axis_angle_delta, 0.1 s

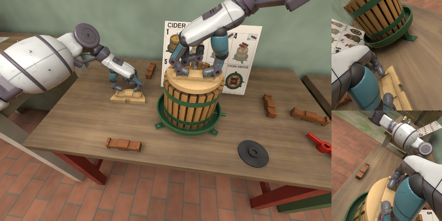R 580 -106 264, -4 1 -100, 19 98 0, 19, tips 24 30 134, 25 84 136, 9 55 79. L 765 134 54, 0 -1 -100, 15 99 -1, 29, tips 24 -24 134, 24 -93 136, 8 -54 93. Base. Camera 256 -5 504, 64 -4 -76, -7 -100 0

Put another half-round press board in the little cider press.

right position: 0.2 -0.1 -0.7; rotation: 0.79 -0.26 -0.55 0.4; gripper: 0.4; thumb: 0.1 1.5 -0.6; index: 0.2 -1.5 -0.7; middle: 0.0 0.0 0.0
left position: -0.1 0.0 0.1; rotation: -0.68 -0.73 0.03 0.1; gripper: 3.0; thumb: 0.0 0.0 0.0; index: 0.0 0.0 0.0; middle: 0.0 0.0 0.0
base: 0.0 0.0 0.0
